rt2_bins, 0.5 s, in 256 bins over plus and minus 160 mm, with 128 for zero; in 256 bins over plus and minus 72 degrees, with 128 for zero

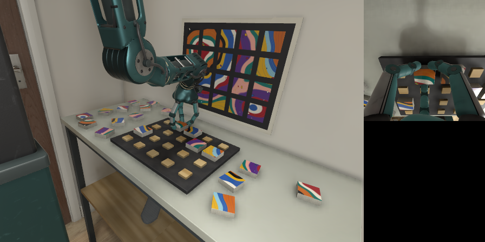R 437 91 874, 0 0 -100, -51 -86 0, 42, tips 0 -17 151, 15 9 152, -46 27 153. Base. Camera -110 -359 1194, 70 59 -41, 66 -75 6

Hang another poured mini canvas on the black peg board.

0 128 128 128 128 128 128 148 128 119 128 138 134 130 106 141 128 128 128 128
